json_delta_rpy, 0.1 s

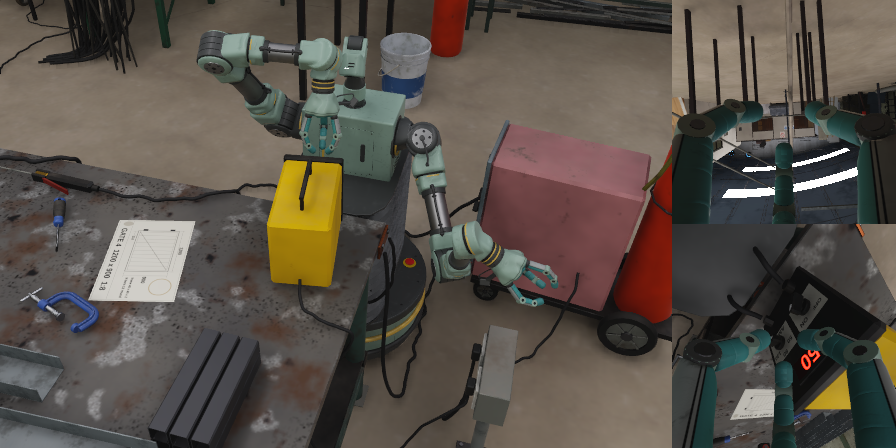R 269 -23 950, 30 6 -95, 94 16 31, 30, tips 0 -23 147, 20 11 146, -20 11 147. L 430 605 755, -3 86 -51, -90 -25 -37, 44, tips 0 30 147, 26 -15 146, -26 -15 147. Camera 1711 428 2003, -72 -20 -66, -28 96 1

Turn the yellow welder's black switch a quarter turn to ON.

{"right": {"position": {"x": 0.1, "y": 0.0, "z": 9.5}}, "left": {"position": {"x": -0.1, "y": -0.1, "z": 9.6}}}
